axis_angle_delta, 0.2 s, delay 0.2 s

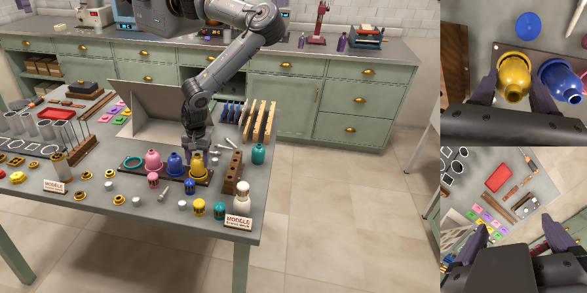R 425 -459 493, 0 0 -100, 0 -100 0, 94. L 254 479 78, 0 0 -100, 53 -85 0, 54. Base. Camera 768 1131 751, -56 -58 -59, -72 69 0

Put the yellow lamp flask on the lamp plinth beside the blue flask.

right position: 0.0 0.0 0.0
left position: 0.0 0.0 -1.4; rotation: 0.05 -0.06 1.00 0.3; gripper: 6.8
base: 0.0 0.0 0.0
